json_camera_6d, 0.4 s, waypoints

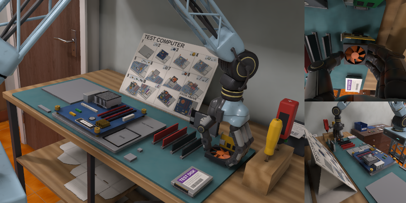R 210 149 903, -7 92 39, 79 29 -54, 64, tips 0 -45 176, 30 43 178, 0 43 178, -30 43 178. Base. Camera 514, 8 -92 -39
{"arm": {"position": [0.210, 0.149, 0.903], "rotation": [0.615, -0.271, 0.740, 0.785, 0.295, -0.545], "gripper": 0.064, "thumb": [0.000, -0.045, 0.176], "index": [0.030, 0.043, 0.178], "middle": [0.000, 0.043, 0.178], "ring": [-0.030, 0.043, 0.178]}, "base": [0.000, 0.000, 0.000]}

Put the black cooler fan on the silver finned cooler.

{"arm": {"position": [0.212, 0.095, 0.882], "rotation": [0.594, -0.273, 0.757, 0.801, 0.289, -0.525], "gripper": 0.049, "thumb": [0.000, -0.025, 0.171], "index": [0.030, 0.031, 0.176], "middle": [0.000, 0.031, 0.176], "ring": [-0.030, 0.031, 0.176]}, "base": [0.000, 0.000, 0.000]}
